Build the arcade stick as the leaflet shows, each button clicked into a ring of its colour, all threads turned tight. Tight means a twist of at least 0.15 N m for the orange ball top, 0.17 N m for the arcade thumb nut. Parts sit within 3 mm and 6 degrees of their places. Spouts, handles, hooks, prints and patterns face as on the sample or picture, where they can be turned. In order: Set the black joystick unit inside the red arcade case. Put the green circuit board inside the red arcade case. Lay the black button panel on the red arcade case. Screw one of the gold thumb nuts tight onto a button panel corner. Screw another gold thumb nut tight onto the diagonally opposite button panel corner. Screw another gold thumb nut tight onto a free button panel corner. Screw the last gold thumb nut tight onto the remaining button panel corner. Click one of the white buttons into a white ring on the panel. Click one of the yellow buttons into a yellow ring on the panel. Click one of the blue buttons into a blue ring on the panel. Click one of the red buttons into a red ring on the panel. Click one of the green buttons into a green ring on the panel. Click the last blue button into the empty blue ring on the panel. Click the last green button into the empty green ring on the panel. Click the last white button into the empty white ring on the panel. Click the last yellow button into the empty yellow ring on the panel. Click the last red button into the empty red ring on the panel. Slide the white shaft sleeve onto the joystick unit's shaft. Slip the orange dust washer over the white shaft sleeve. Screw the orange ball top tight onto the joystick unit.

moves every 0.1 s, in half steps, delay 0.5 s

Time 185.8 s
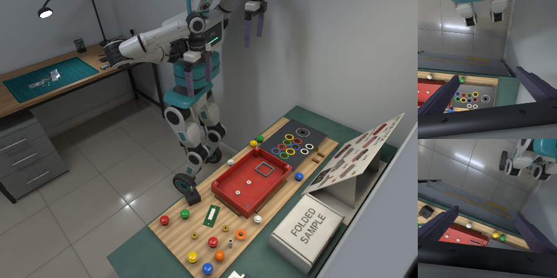C542 R489643487500600500552500585128e418596473 L551618546500600500552500585128e547554621

hold
B500500498
B501500492
B502500484
B503500476
B504500469
R498500500 B505500462
B506500455
L498500498 B506500448
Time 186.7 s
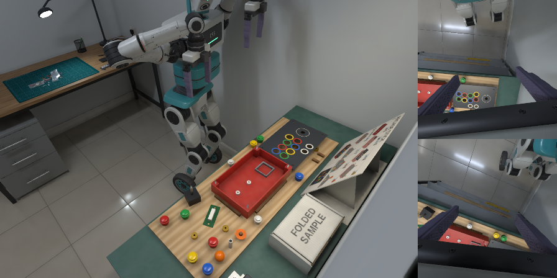C542 R486643486500600500555500584128e415596474 L550618543500600500555500584128e548554619

B507499442
R498500500 B508499437
B508499433
B509500428
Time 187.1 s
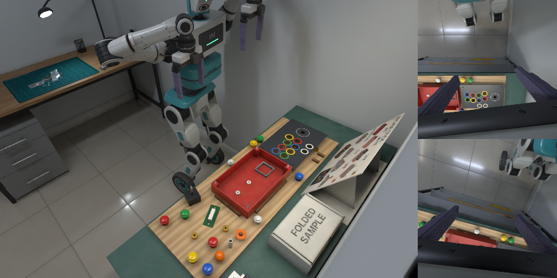C542 R474643484500600500565500576128e403596481 L545618533500600500565500576128e552554609

B509500424
B510499422
B510499420
B510499419
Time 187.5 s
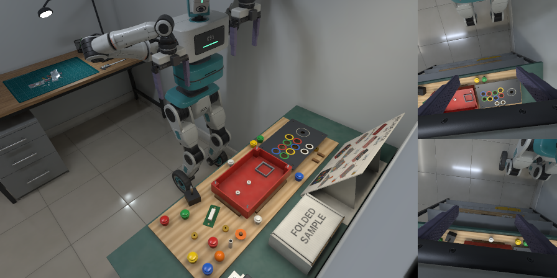C542 R457643484500600500577500564128e385597494 L535618519500600500577500564128e555555592

B510499418
B510499418
B510500419
B510500421
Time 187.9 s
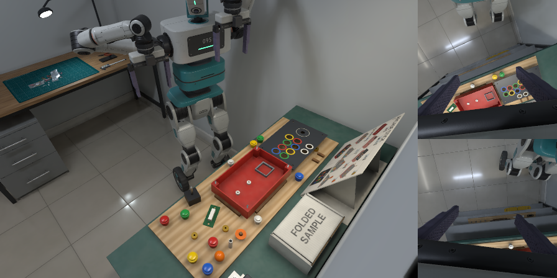C542 R431643489500600500591500541128e367597515 L516618502500600500591500541128e555555569

L500500500 B509499424
B509499427
B509499431
B508500435
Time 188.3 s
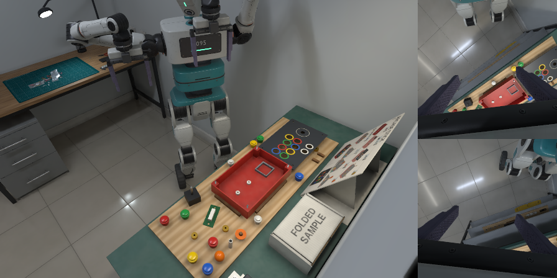C542 R412643499500600500598500520128e353597541 L497618493500600500598500520128e550555547

B507500441
B506500447
B506499453
B505499459
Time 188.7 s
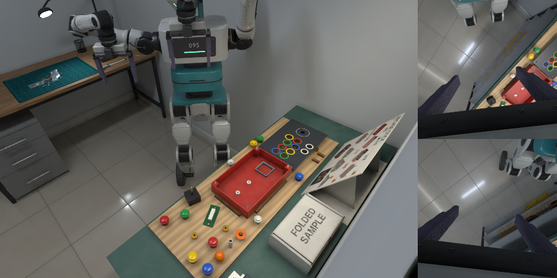C542 R393643514500600499600500495128e347597567 L474618487500600500600500495128e539555528

L502500500 B504500466
B503500473
B503500481
R500500498 B502500489
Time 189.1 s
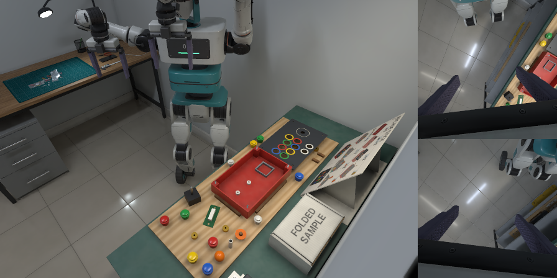C542 R383643526500600499598500479128e347597587 L459618487500600500598500479128e530555516

L500500498 B502500496
R502500498 B507500500
B518500501
B531500501
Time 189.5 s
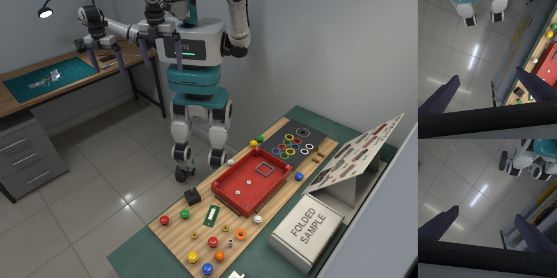C542 R379643532500600499596500472128e347597597 L453618487500600500596500472128e524554511

B542500500
B551500500
B557500500
B561500500
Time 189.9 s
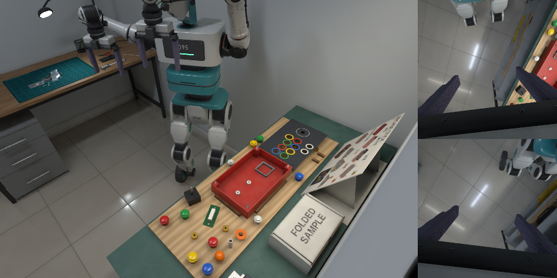C542 R378643528500600499596500472128e347596594 L451617483500600500596500472128e523554507

B564500500
B564500500
B562500500
B558500500
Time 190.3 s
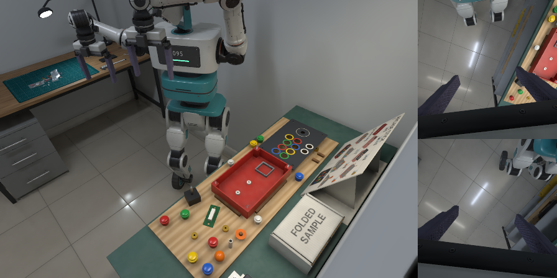C542 R372643508500600499596500472128e341596573 L445618463500600500596500472128e517554486

B551500500
B543500501
B533500501
B522500500
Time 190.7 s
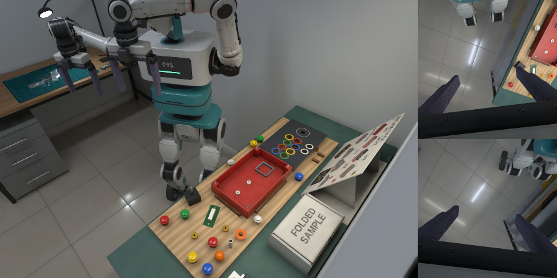C542 R364643481500600500596500472128e333596546 L437618436500600500596500472128e509555459

B510500500
B502500503
B499500510
B500500519
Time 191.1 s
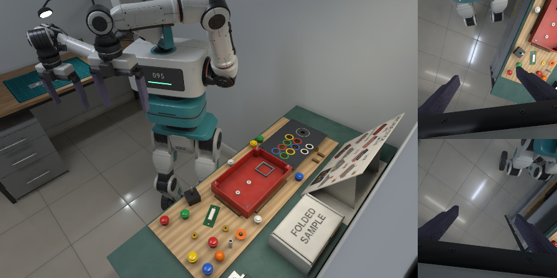C542 R359643462500600500596500472128e327596527 L432618417500600500596500472128e503555440

R500500498 B502500528
B502500537
L502500498 B502500545
R502500500 B503500552
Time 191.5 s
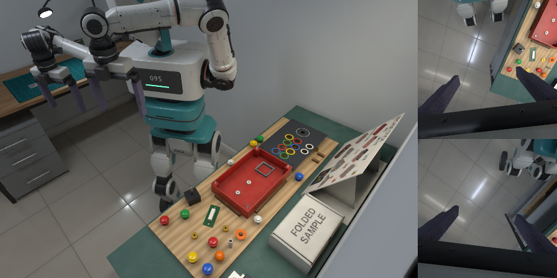C542 R359643458500600500597500474128e326596523 L433618415500600500597500474128e503555439

R502500498 L502500500 B503500559
B503501565
B503501569
B503500573
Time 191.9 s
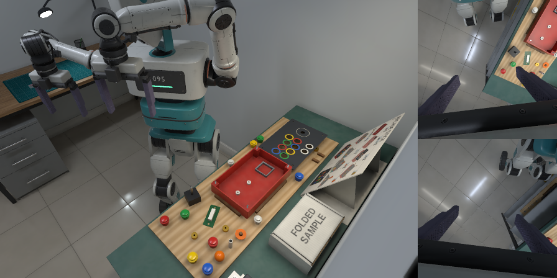C542 R365643445500600500599500486128e325596508 L444618411500600500599500486128e510555443

B503500577
L500500500 B504500579
B504500580
B503500580
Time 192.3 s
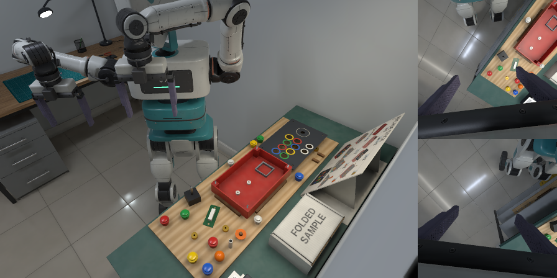C542 R379643426500600500600500506128e326596480 L463618408500600500600500506128e521554453

B503500579
B503500577
B503501574
B503501569
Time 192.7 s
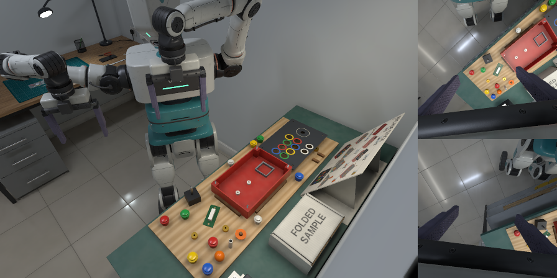C542 R400643407500600500595500530128e336596448 L486618410500600500595500530128e531554468

B503500564
B503500558
B502500552
B502500545
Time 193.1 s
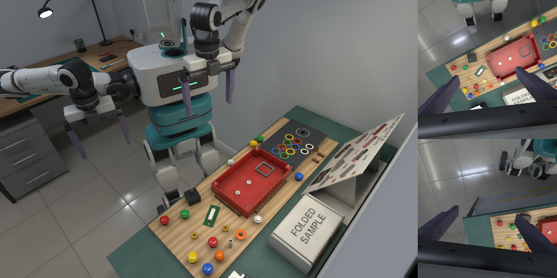C542 R424643394500600500586500551128e352595419 L507618418500600500586500551128e537554484

B501500537
L498500500 B501500528
R498500500 B501500518
L498500498 B501500509
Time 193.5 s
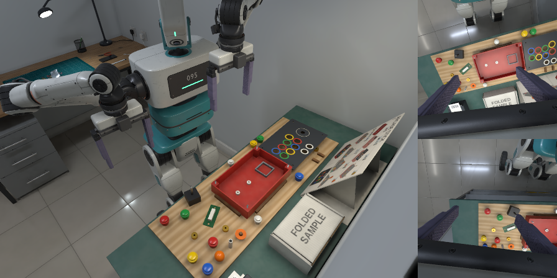C542 R441643389500600500577500564128e369595399 L519618425500600500577500564128e539554498

R498500500
hold
hold
hold
